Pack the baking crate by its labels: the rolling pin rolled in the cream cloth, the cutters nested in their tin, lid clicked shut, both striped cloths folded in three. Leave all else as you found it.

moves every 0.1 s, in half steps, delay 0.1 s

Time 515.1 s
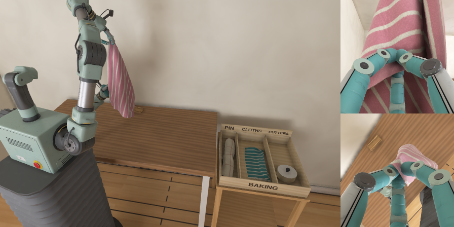C533 R421572534535582545496550413000t500496648i510508648m495505648e421563452 L416637545571436471437462432000t500505648i506496649m489494649e326711526

Lt500480488
Lm524514484
hold
hold
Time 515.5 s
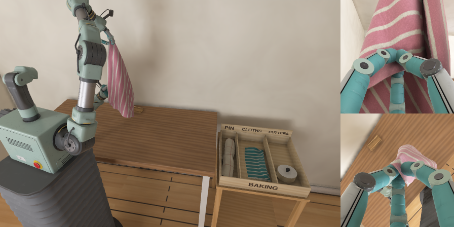C533 R421572534535582545496550413000t500496648i510508648m495505648e421563452 L416637545571436471437462432000t500504648i506496649m489494649e326711526

hold
hold
hold
hold
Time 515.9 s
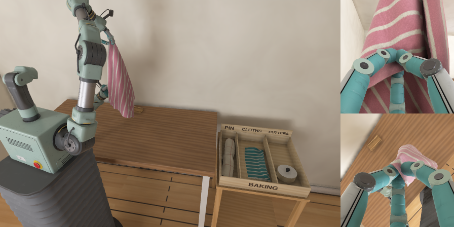C533 R421572534535582545496550413000t500496648i510508648m495505648e421563452 L416637545571436471437462432000t500504648i506496649m489494649e326711526

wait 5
L490492506
L482486516500502500500
L471478528501504502500
L463474534
L460472538501504504500
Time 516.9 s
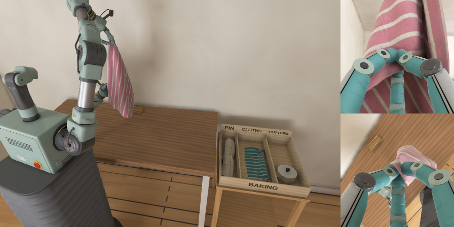C533 R421572534535582545496550413000t500496648i510508648m495505648e421563452 L413635547571436470437462433000t500504648i506496649m489494649e324710528

L456470537501504504500
L457468535503504505500
L453466532503504505500
L452466528504502507500
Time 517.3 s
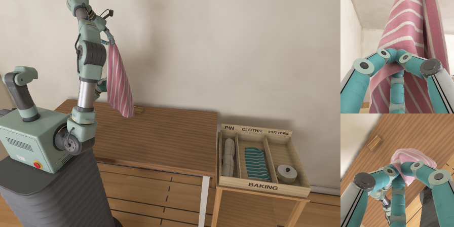C533 R421572534535582545496550413000t500496648i510508648m495505648e421563452 L408632553572438468436461434000t500504648i506496649m489494649e319705535

L451466523504502507500
L450464521504502507500
L450464519504504507500
L448464519504504507500
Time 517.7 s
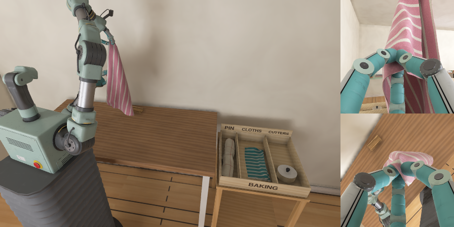C533 R420572534535582545496550413000t500496648i510508648m495505648e421563452 L400626558574442465437460434000t500504648i506496649m489494649e313700540

L449464515504504509500
L449464508504502509500
L449462500504500509500
L448460492504498509500
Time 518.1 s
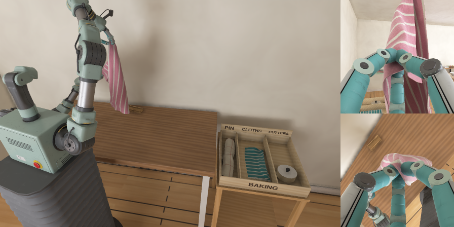C533 R420572534535582545496550413000t500496648i510508648m495505648e421563452 L390620562576447462438458434000t500504648i506496649m489494649e305694545

L450460486506496510500
L450460484506496510500
L453462483506496510500
L460468485504498507500
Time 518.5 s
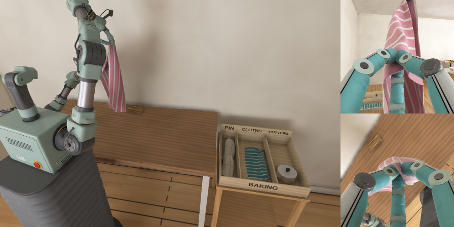C533 R420572534535582545496550413000t500496648i510508648m495505648e421563452 L383615561579451462441456432000t500504648i506496649m489494649e296690549

L470476487503498505500
L483486492
hold
hold
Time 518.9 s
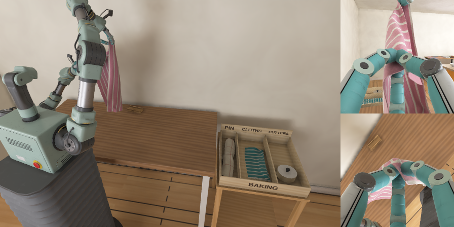C533 R420572534535582545496550413000t500496648i510508648m495505648e421563452 L376610559582456463444455430000t500504648i506496649m489494649e290686550

hold
hold
hold
L501496494
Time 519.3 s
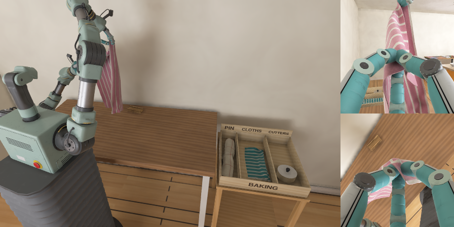C533 R420572534535582545496549413000t500496648i510508648m495505648e421563452 L376610559582456463444455430000t500504648i506496649m489494649e290686550

L503496495
hold
hold
L501498496
